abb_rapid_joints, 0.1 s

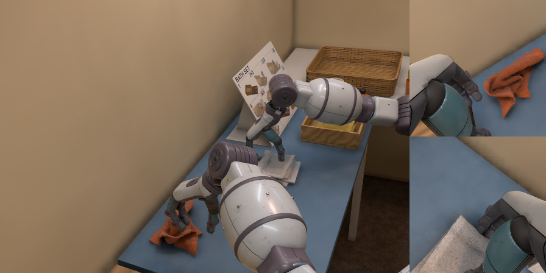R joints 51 35 -25 98 37 -93 26, 712 -277 850, -32 1 -95, 95 0 -32, 67, tips 21 14 153, 30 102 154, 6 101 155. L joints 72 45 -56 106 37 -77 51, 759 193 940, 0 0 -100, -100 0 0, 52, tips 21 -22 153, 30 -94 155, 6 -94 155. Torso joints 498. Camera 343 943 1693, 38 -77 -50, -91 -40 -8
T_ROB_R: MoveAbsJ [50.6,34.6,-25.5,97.6,36.5,-92.6,25.6], vmax, fine, tool0;
T_ROB_R: g_MoveTo 66.6;
T_ROB_R: Set_thumb [21.2,14.5,153.4];
T_ROB_R: Set_index [29.9,101.5,154.5];
T_ROB_R: Set_middle [5.5,101.4,154.5];
T_ROB_L: MoveAbsJ [71.6,45.4,-56.4,106.5,37.0,-77.1,51.5], vmax, fine, tool0;
T_ROB_L: g_MoveTo 51.6;
T_ROB_L: Set_thumb [20.8,-22.1,153.3];
T_ROB_L: Set_index [29.7,-94.0,155.0];
T_ROB_L: Set_middle [5.8,-94.1,154.5];
Set_torso [498.3];

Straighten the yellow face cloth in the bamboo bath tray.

T_ROB_R: MoveAbsJ [50.3,34.9,-25.3,98.6,36.7,-93.1,25.9], vmax, fine, tool0;
T_ROB_R: g_MoveTo 66.8;
T_ROB_R: Set_thumb [21.4,14.1,153.5];
T_ROB_R: Set_index [29.9,101.3,154.4];
T_ROB_R: Set_middle [5.6,101.5,154.2];
T_ROB_L: g_MoveTo 51.8;
T_ROB_L: Set_thumb [21.0,-21.8,153.3];
T_ROB_L: Set_index [29.7,-94.1,154.9];
T_ROB_L: Set_middle [5.9,-94.0,154.5];
